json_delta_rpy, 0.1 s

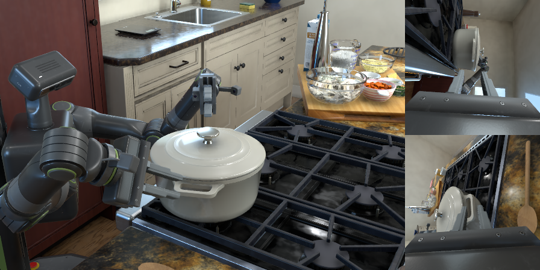R 354 -694 184, 83 23 -51, -27 -63 -73, 22. L 525 -226 147, -22 -97 -1, -2 0 100, 36. Camera 245 -1436 623, 19 89 -41, 98 -21 0

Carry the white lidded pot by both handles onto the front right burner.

{"right": {"position": {"x": -12.8, "y": -5.1, "z": 9.5}, "rotation": {"roll": -0.5, "pitch": -0.7, "yaw": -1.3}}, "left": {"position": {"x": 0.0, "y": 0.1, "z": 0.0}}}
